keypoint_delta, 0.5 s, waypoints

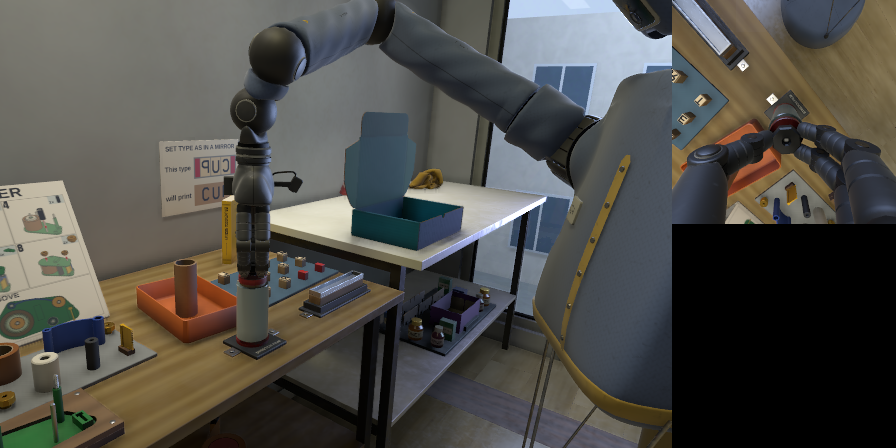R -136 277 793, 0 100 0, 17 0 -99, 26, tips 0 -24 176, 15 26 177, -15 23 177. Camera 438, 1 25 97, 100 -5 0

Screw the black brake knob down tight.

R503500499531501477471501523t500530486i500475491m500477491
